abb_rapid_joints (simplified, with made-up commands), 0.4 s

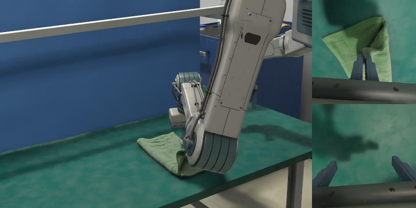R joints 52 -24 18 -15 -73 23, 691 64 90, 0 0 -100, 0 100 0, 110. L joints -10 20 112 19 -90 4, 418 339 93, 18 -1 -98, 5 100 0, 5. Torso joints 887. Camera -845 649 671, 93 -16 -32, -18 -98 -4
T_ROB_R: MoveAbsJ [52.1,-23.5,18.4,-14.9,-73.4,23.3], v10, fine, tool0;
T_ROB_R: g_MoveTo 110.0;
T_ROB_L: MoveAbsJ [-9.9,19.5,111.7,18.5,-90.3,4.4], v10, fine, tool0;
T_ROB_L: g_MoveTo 4.6;
Set_torso [887.0];

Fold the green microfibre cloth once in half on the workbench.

T_ROB_R: MoveAbsJ [52.2,-23.5,18.3,-14.9,-73.4,23.4], v10, fine, tool0;
T_ROB_L: MoveAbsJ [-11.1,4.5,109.0,1.6,-88.0,15.7], v200, fine, tool0;
T_ROB_L: g_MoveTo 5.8;
